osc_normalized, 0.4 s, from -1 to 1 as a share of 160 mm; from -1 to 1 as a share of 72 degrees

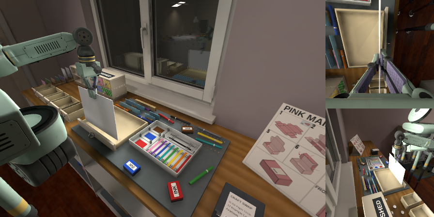R 507 243 242, -10 -4 -99, -100 0 10, 2. Base. Camera 207 -396 563, 67 51 -54, 61 -79 0

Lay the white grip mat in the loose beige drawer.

[-0.029, 0.007, -0.067, 0.019, 0.001, -0.005, 1.00, 0.000, 0.000, 0.000]
